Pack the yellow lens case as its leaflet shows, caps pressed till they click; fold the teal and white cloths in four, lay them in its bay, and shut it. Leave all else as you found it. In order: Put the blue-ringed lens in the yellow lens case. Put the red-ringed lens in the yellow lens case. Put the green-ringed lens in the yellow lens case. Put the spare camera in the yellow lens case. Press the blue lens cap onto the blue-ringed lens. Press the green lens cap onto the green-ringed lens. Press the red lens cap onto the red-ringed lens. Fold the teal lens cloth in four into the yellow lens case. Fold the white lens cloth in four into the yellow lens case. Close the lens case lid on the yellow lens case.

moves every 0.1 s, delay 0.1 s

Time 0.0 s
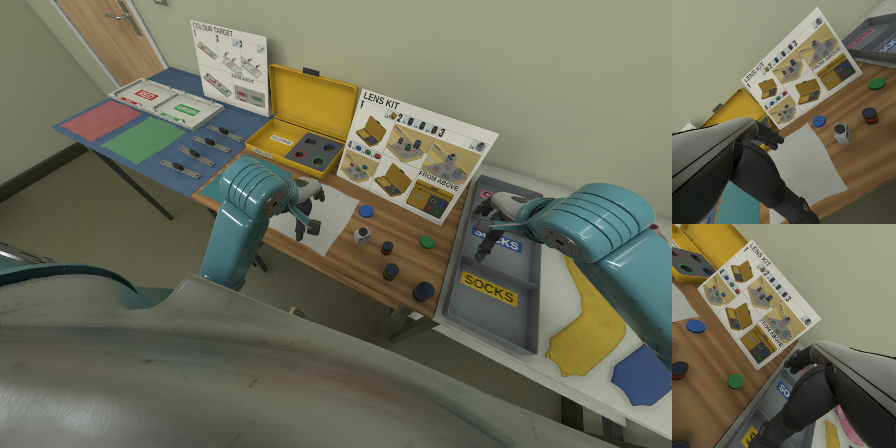C557 R575600309500600500535500594096t515488623i521606624m504606625e613577235 L484606324500600500465500406096t515512623i521394624m504394625e435608269 E520557

hold
E490499
E467496
E440493
E426491
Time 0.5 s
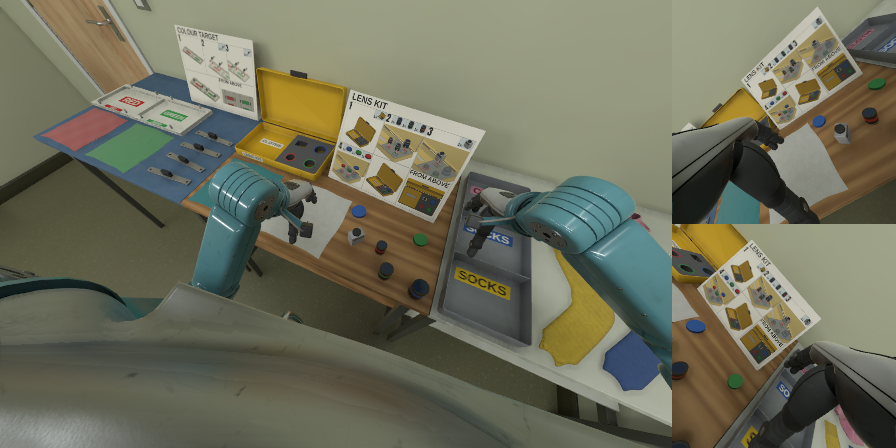C556 R565600317500600500523500597096t515488623i521606624m504606625e612578248 L473606321500600500477500403096t515512623i521394624m504394625e431608261 E514557

E433492
E457495
hold
hold
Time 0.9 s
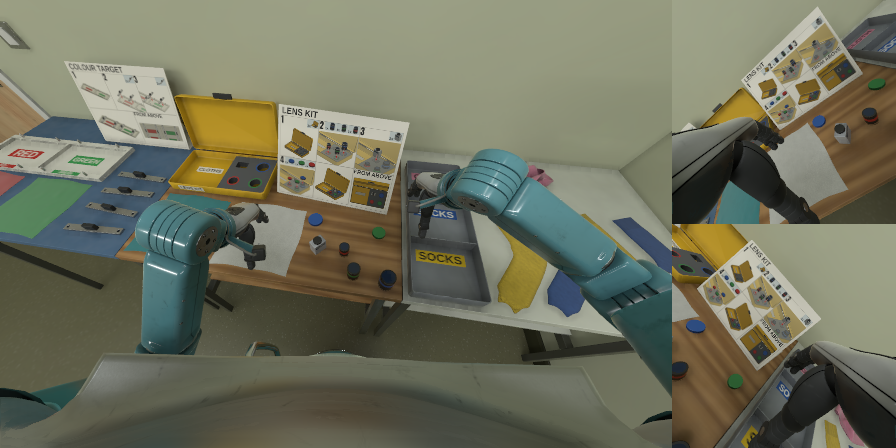C555 R544601330500600500501500600096t515488623i521606624m504606625e605578273 L453607313500600500499500400096t515512623i521394624m504394625e427609244 E500555

hold
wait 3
B500501500
B501505500
B503512499
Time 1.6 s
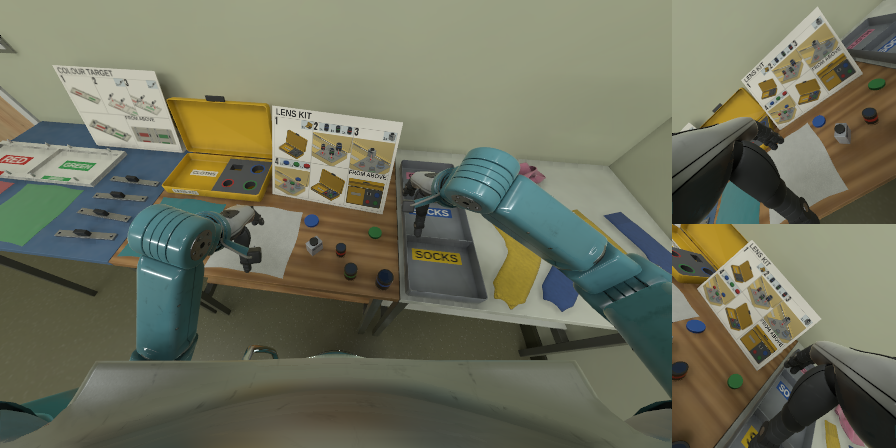C555 R543601330500600500500500600096t515488623i521606624m504606625e604578274 L453607312500600500500500400096t515512623i521394624m504394625e426609244 E500555

B506519498
B508527497
B509534497
B511540497
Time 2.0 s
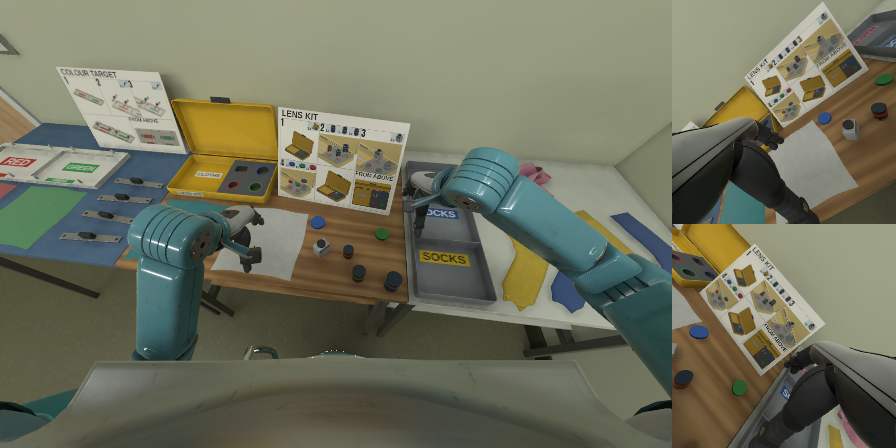C555 R543601330500600500500500600096t515488623i521606624m504606625e602578274 L452607312500600500500500400096t515512623i521394624m504394625e424609244 E500555

B512545496
B514551495
B515556495
B516559495
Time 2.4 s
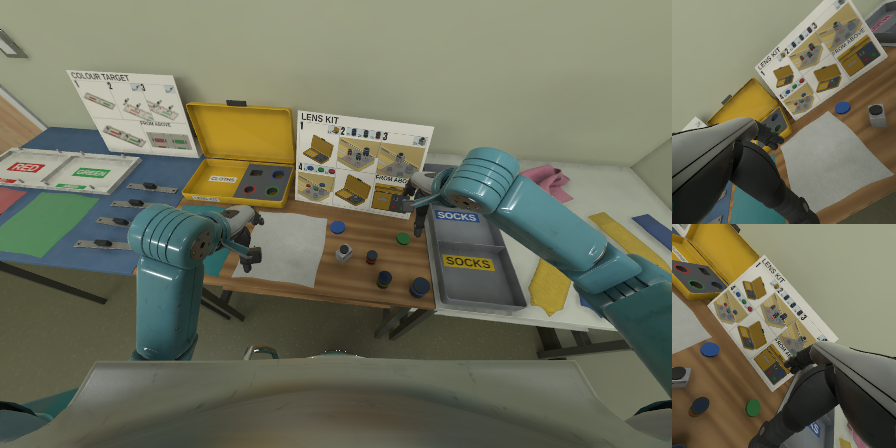C555 R543601330500600500500500600096t515488623i521606624m504606625e601578275 L452607312500600500500500400096t515512623i521394624m504394625e423609245 E500555

B517562495
B518565494
B519566494
B519567494
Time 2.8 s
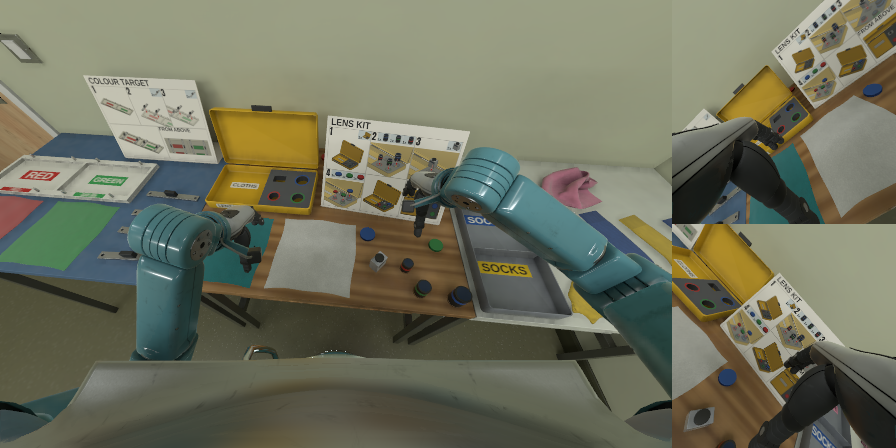C555 R543601330500600500500500600096t515488623i521606624m504606625e601578275 L453607312500600500500500400096t515512623i521394624m504394625e423609245 E500555

B518567494
B518566494
B518564494
B517562494
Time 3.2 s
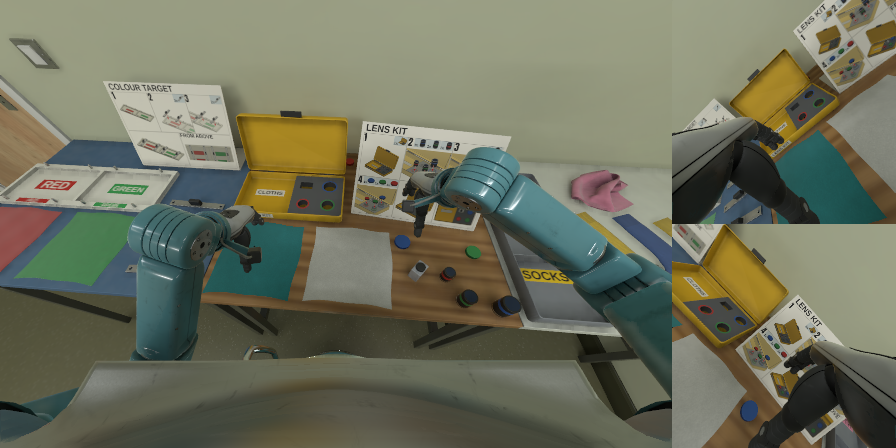C555 R543601330500600500500500600096t515488623i521606624m504606625e601578275 L453607312500600500500500400096t515512623i521394624m504394625e423609245 E500555

B516558495
B515554496
B513550496
B512545496
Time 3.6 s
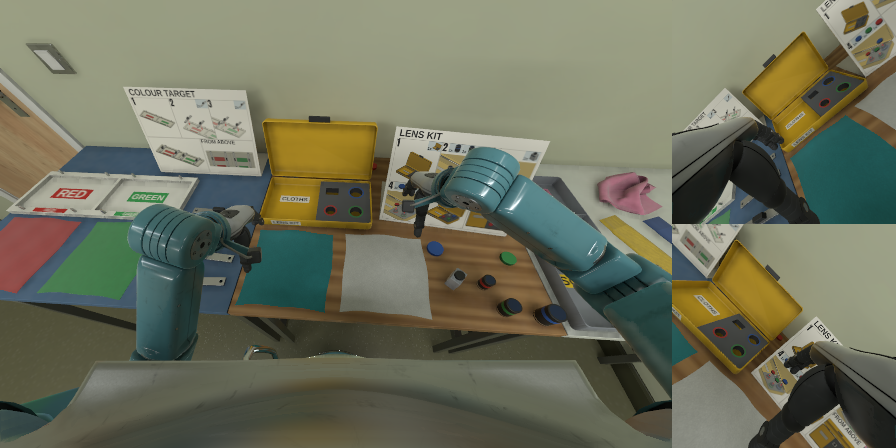C555 R543601330500600500500500600096t515488623i521606624m504606625e602578274 L453607312500600500500500400096t515512623i521394624m504394625e424609244 E500555

B511538496
B509532497
B507525498
B505518498
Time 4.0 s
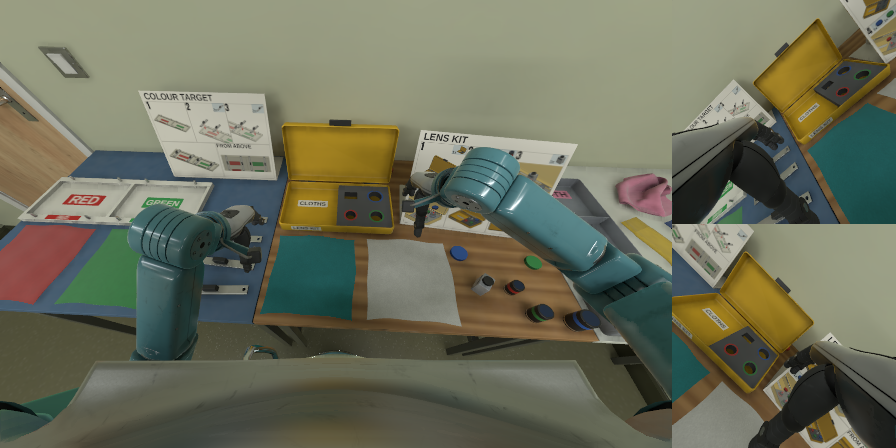C555 R543601330500600500500500600096t515488623i521606624m504606625e604578274 L453607312500600500500500400096t515512623i521394624m504394625e426609244 E500555

B503511499
hold
hold
hold
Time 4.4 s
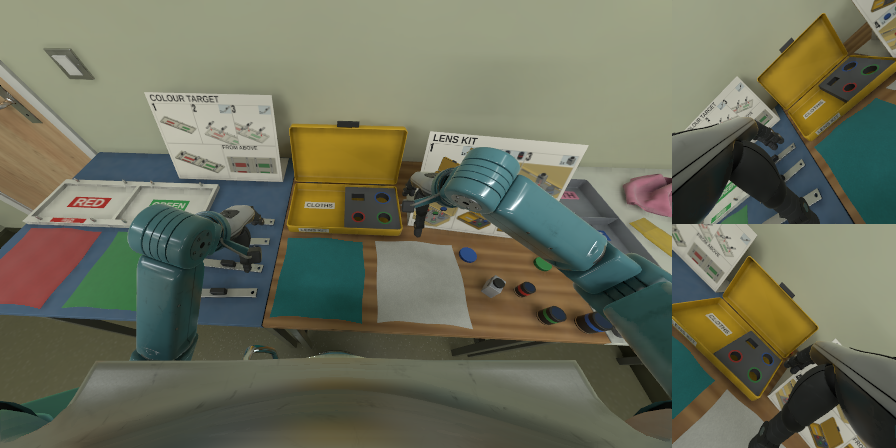C555 R543601330500600500500500600096t515488623i521606624m504606625e605578274 L453607312500600500500500400096t515512623i521394624m504394625e427609243 E500555

R500503500e498506499 L500503500
R499510500e494518498 L499510500e502510500
R500518500e492530498 L500518500e504519500
R501525501e492536497 L501525501e506524499
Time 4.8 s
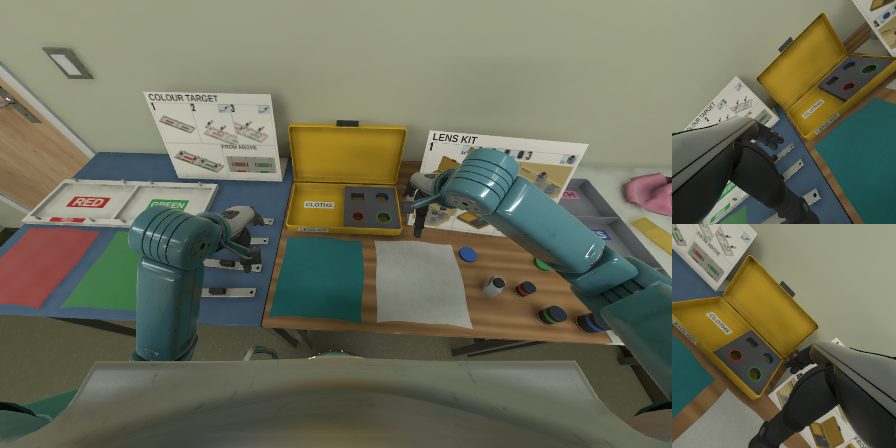C555 R543601329500600500500500600096t515488623i521606624m504606625e603583273 L453607311500600500500500400096t515512623i521394624m504394625e427610242 E500555

R500528501e492537497 L500531502499500500500e505525497
R500527500e492535497 L499531502498500500500e503524498
R500523500e493533499 L500528502498500500500e501522500
R500521500e493531500 L500526501498500500500e500522501
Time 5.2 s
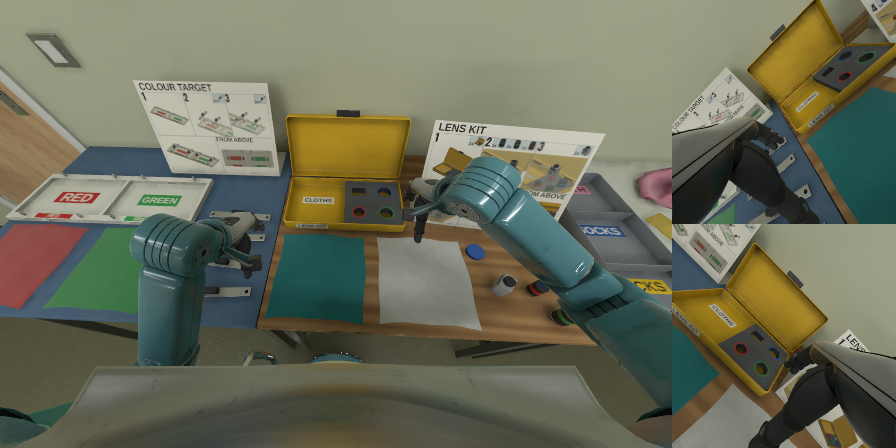C555 R543603327500600500500500600096t515488623i521606624m504606625e600588268 L453610309500600498500498400096t515512623i521394624m504394625e429611239 E500555

R500518500e492530502 L500523501e500522503
R500511499e490527503 L500516501499500500500e501519507
Re492516502
hold
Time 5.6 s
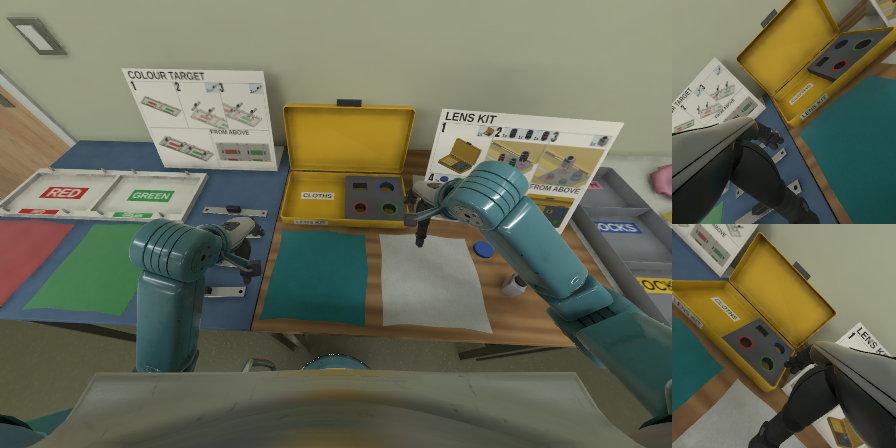C555 R543600324500600500500500600096t515488623i521606624m504606625e597590266 L453610307500600496500496400096t515512623i521394624m504394625e429610238 E500555

hold
hold
hold
R504501499t500504501i500496501m500496500
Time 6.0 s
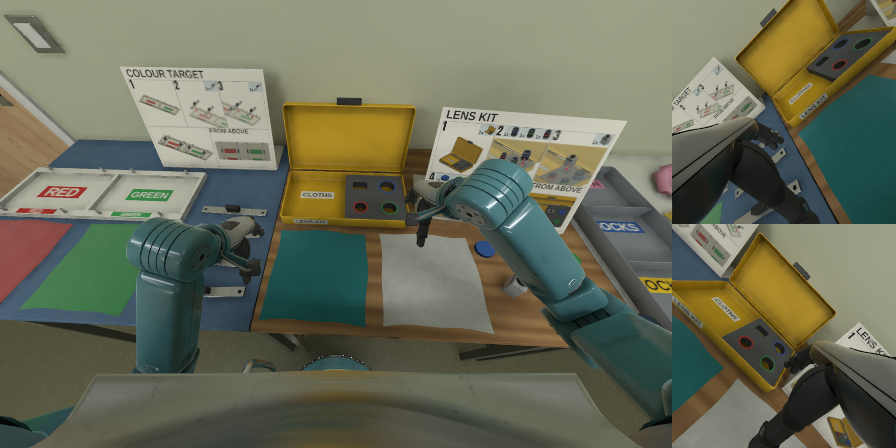C555 R543600324500600500500500600096t515488623i521606624m504606625e596590266 L453610307500600496500496400096t515512623i521394624m504394625e429610238 E500555

R510501496t500510501i500490501m500490500
R520502491t500511501i500488501m500488500
R529503487t500513500i500488500m500488500
R539503483t500511500i500490500m500488500
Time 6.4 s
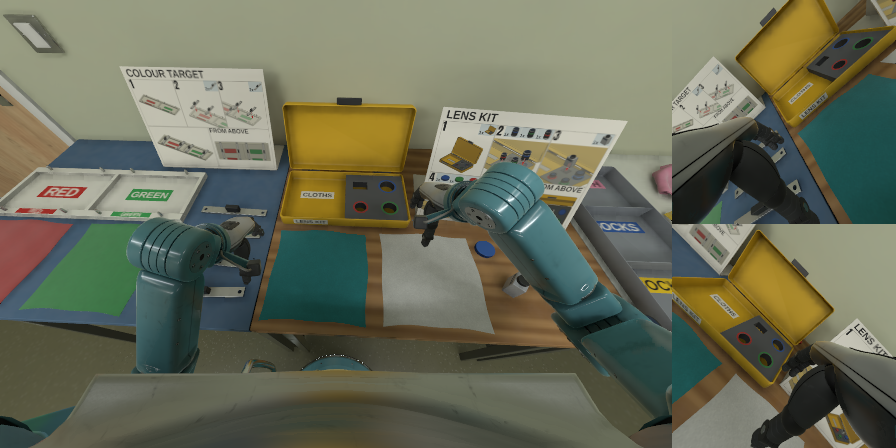C555 R549601321500600500500500600081t515499624i521594626m504595625e604589259 L453610307500600496500496400096t515512623i521394624m504394625e429610238 E500555

R546504481t500509500i500495500m500497500
R549505479t500502500i500499500m500499500
R549505478t500504500i500498500m500498500
R548503479t501516499i500490500m500493500e525473443
